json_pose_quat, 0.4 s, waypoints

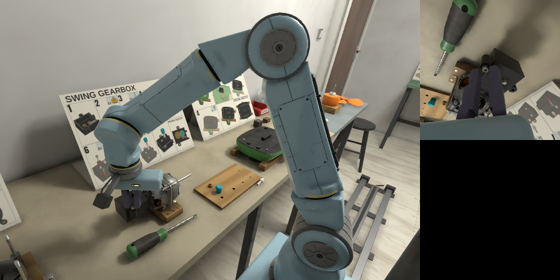R 430 249 95, 0 0 -100, 72 70 0, 13. Base. Camera 16 458 509, 57 -67 -47, -73 -68 7
{"arm": {"position": [0.430, 0.249, 0.095], "rotation": [0.002, -0.388, -0.922, 0.000], "gripper": 0.013}, "base": [0.000, 0.000, 0.000]}

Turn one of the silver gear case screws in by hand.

{"arm": {"position": [0.424, 0.252, 0.094], "rotation": [0.001, 0.034, -0.999, 0.001], "gripper": 0.012}, "base": [0.000, -0.001, 0.000]}
